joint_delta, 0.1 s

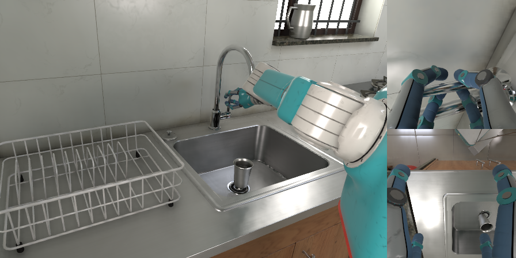R joints 94 13 -50 79 86 -112 -7, 417 41 417, 0 0 -100, 0 100 0, 126, tips 0 -73 123, 72 0 123, 0 72 123, -72 0 123. L joints 79 44 -101 44 -147 69 -25, 692 555 292, 44 84 -32, 52 -53 -67, 16, tips 0 14 123, 16 0 123, 0 -16 123, -18 0 124. Torso joints 423. Camera -468 367 686, 87 25 -42, 30 -95 4

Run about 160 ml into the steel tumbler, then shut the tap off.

L500500500501500501500490t500495500i495500500m500506500r499500500
